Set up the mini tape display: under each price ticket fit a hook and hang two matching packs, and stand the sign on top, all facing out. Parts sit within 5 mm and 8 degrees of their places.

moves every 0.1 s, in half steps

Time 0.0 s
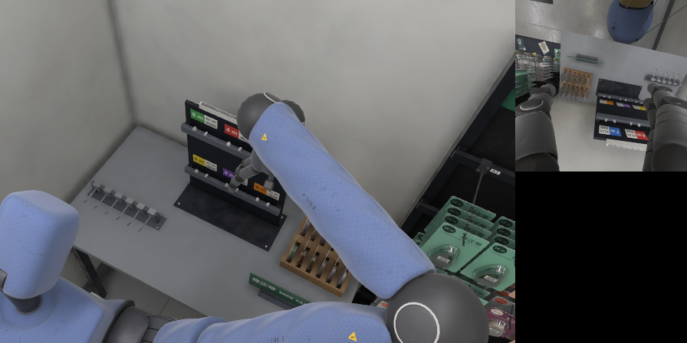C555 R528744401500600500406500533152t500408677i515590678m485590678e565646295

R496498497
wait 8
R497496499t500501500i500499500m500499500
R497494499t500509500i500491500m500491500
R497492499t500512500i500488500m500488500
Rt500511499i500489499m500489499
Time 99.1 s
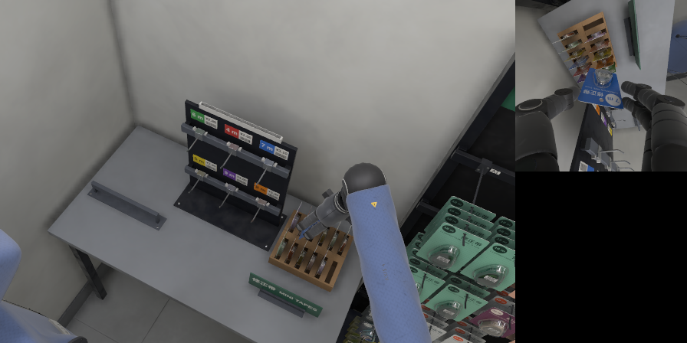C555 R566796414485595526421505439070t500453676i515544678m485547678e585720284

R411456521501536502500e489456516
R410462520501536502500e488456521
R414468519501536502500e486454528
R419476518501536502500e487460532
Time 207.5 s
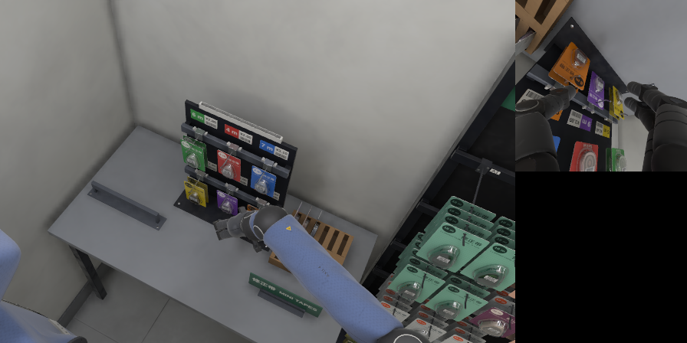C555 R517837432483585550409507459087t500444676i515554678m485554678e586733300

R602498509501464502500e505512444
R602500514500464500500e503504470
R605500517502464499500e500500493
R602500519502466499500
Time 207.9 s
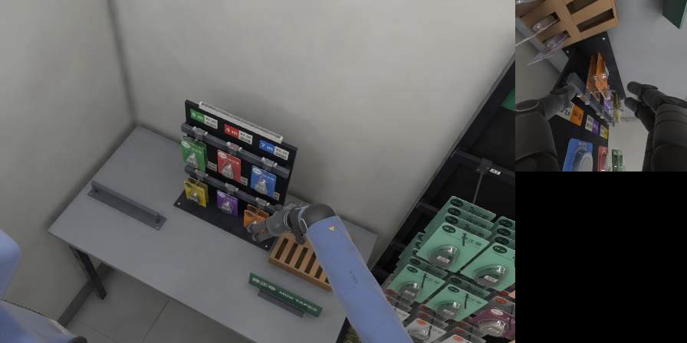C555 R540838434469584544424506435087t500444676i515554678m485554678e587734293

R601498522502466499500
R600498523500466497500
R604498525500464497500e492480566
R601496525499464498500e488476581
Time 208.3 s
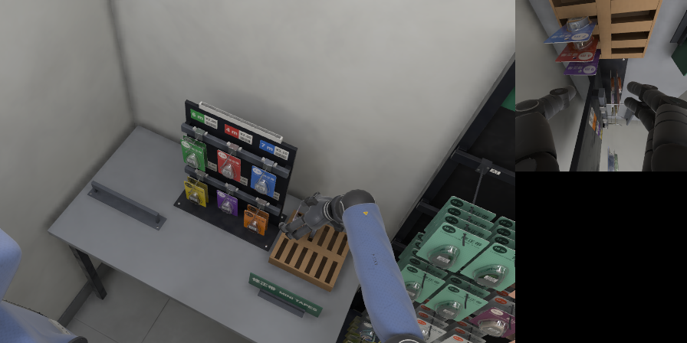C555 R563838439458584535445507417087t500444676i515554678m485554678e586731302

R595496524499466498500e483482595
R583496521500470497500e483492590
R561502515500478497500e485508576
R530516507500488497500e491524552
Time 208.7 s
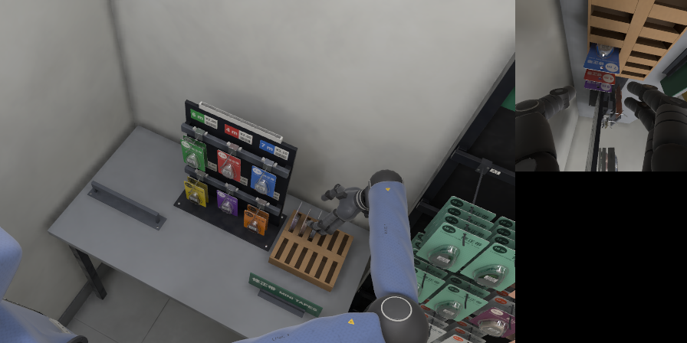C555 R581839443451584525465507407087t500444676i515554678m485554678e583729319

R510522503e496526531
R499516498
R496508498499500498500
R496502498499500498500
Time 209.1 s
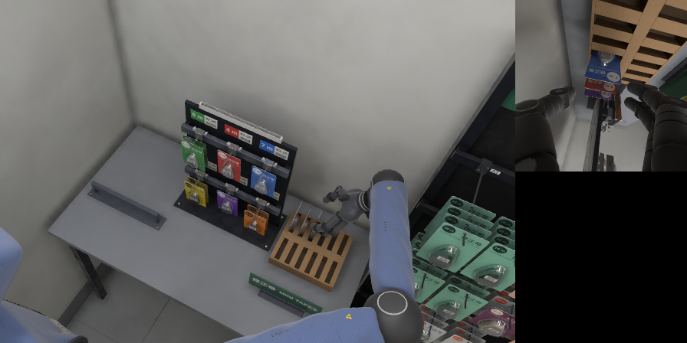C555 R583843443451584524467507406087t500444676i515554678m485554678e582732322

hold
hold
R499510498
R499526498
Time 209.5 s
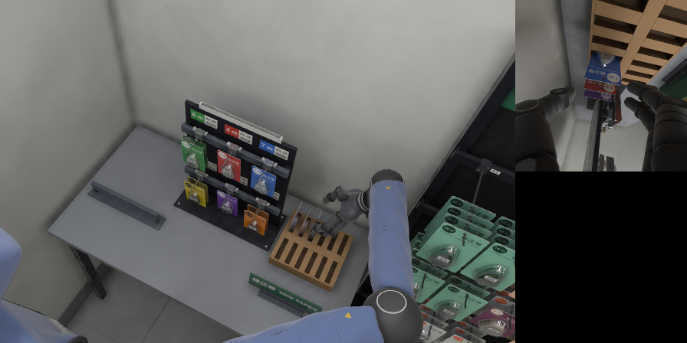C555 R583844443452584523467507406087t500444676i515554678m485554678e582732322

R497540500
R498544501
R497538500
R494530499
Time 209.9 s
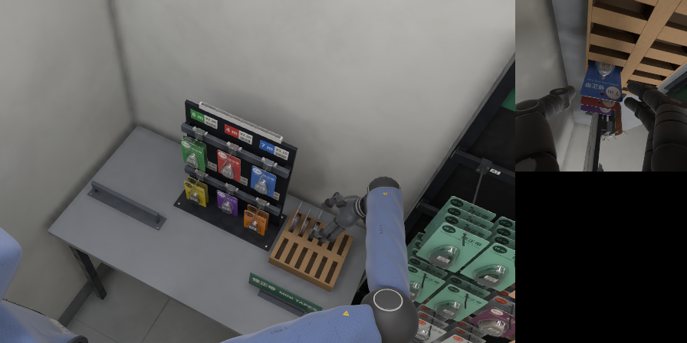C555 R583854443451584523467507406087t500444676i515554678m485554678e582737325

R496516501
R497510500
hold
hold
